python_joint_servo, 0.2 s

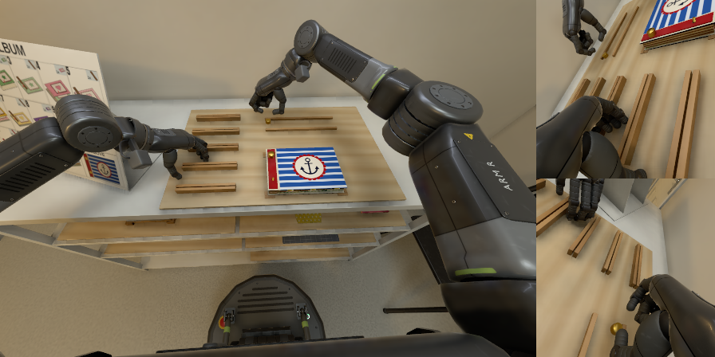R joints 100 14 -86 45 117 -70 -52, 646 -33 909, -1 0 -100, 19 98 0, 16, tips 18 25 107, 17 68 108, 7 44 74, -10 41 66, -22 40 59. L joints 75 62 -61 121 78 -66 11, 460 187 883, 1 0 -100, -70 71 -1, 68, tips 16 -5 124, 21 -88 125, 5 -89 125, -13 -89 122, -27 -92 108. Torso joints 197. Base. Head -3 47. Camera 142 -4 1269, 57 -4 -82, -5 -100 1
right.servo_j([1.749, 0.236, -1.501, 0.786, 2.039, -1.227, -0.899])
right.gripper.move(0.016)
right.move_thumb(0.018, 0.025, 0.107)
right.move_index(0.017, 0.068, 0.108)
right.move_middle(0.007, 0.044, 0.074)
right.move_ring(-0.010, 0.041, 0.066)
right.move_little(-0.022, 0.040, 0.059)
left.servo_j([1.316, 1.080, -1.062, 2.104, 1.370, -1.153, 0.186])
left.gripper.move(0.068)
left.move_thumb(0.016, -0.005, 0.124)
left.move_index(0.021, -0.088, 0.125)
left.move_middle(0.005, -0.089, 0.125)
left.move_ring(-0.013, -0.089, 0.122)
left.move_little(-0.027, -0.092, 0.108)
torso.move(0.197)
base.move(0.000, 0.000, 0.000)
head.move(-0.054, 0.821)

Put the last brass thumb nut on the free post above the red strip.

right.servo_j([1.726, 0.158, -1.480, 0.612, 2.048, -1.277, -1.036])
right.move_thumb(0.017, 0.025, 0.106)
right.move_index(0.017, 0.068, 0.107)
right.move_little(-0.021, 0.040, 0.058)
left.servo_j([1.307, 1.083, -1.067, 2.105, 1.364, -1.147, 0.184])
left.gripper.move(0.069)
left.move_thumb(0.016, -0.006, 0.124)
left.move_little(-0.027, -0.092, 0.109)
